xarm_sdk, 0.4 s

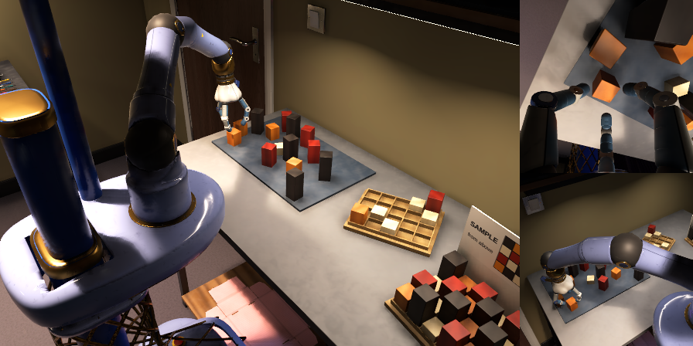R 496 353 85, 1 -14 -99, 12 -98 14, 56, tips 0 -36 146, 31 18 146, -31 18 146. Base. Camera -239 -808 817, 49 67 -57, 80 -60 -2
arm.set_servo_cartesian([496.0, 352.8, 85.5, 171.8, 0.2, 7.2])
arm.set_gripper_position(334)
arm.move_thumb(0.0, -36.1, 146.2)
arm.move_index(31.4, 17.5, 146.2)
arm.move_middle(-31.0, 17.9, 146.2)
base.move(0.0, 0.0, 0.0)

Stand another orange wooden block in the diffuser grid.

arm.set_servo_cartesian([494.6, 351.1, 61.7, 171.7, -0.3, 7.7])
arm.set_gripper_position(335)
arm.move_thumb(0.0, -35.5, 146.3)
arm.move_index(31.5, 17.6, 146.1)
arm.move_middle(-31.5, 17.5, 146.2)
base.move(0.0, 0.2, 0.0)
